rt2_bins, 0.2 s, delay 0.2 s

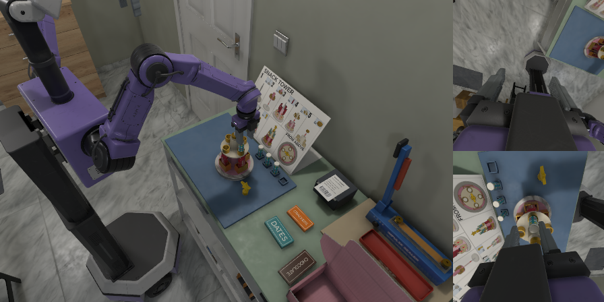R 509 -353 225, 0 -1 -100, -100 8 -1, 43. L 442 227 543, 0 0 -100, 0 -100 0, 94. Base. Camera -56 -882 1056, 43 48 -76, 74 -67 0

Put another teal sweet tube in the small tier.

0 149 107 107 127 127 149 140 128 128 128 128 128 128 0 128 128 128
